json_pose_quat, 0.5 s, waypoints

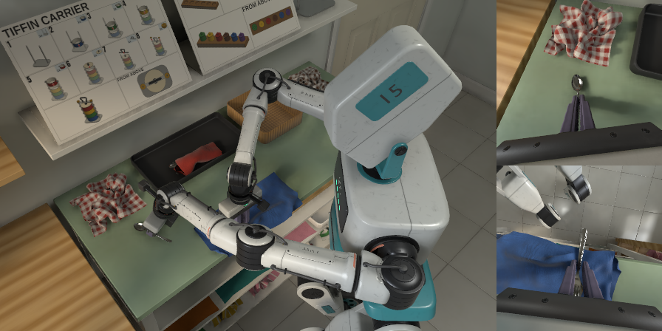R 398 -81 804, 0 0 -100, 72 69 0, 16. L 676 -63 798, 38 -15 -91, -38 -93 0, 5. Base. Camera 342 685 1942, 3 -67 -74, -100 -5 0
{"right": {"position": [0.398, -0.081, 0.804], "rotation": [0.003, 0.392, 0.920, -0.001], "gripper": 0.016}, "left": {"position": [0.676, -0.063, 0.798], "rotation": [0.038, 0.960, -0.187, 0.205], "gripper": 0.005}, "base": [0.000, 0.000, 0.000]}

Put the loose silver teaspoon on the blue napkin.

{"right": {"position": [0.398, -0.081, 0.812]}, "left": {"position": [0.674, -0.063, 0.812], "gripper": 0.004}}
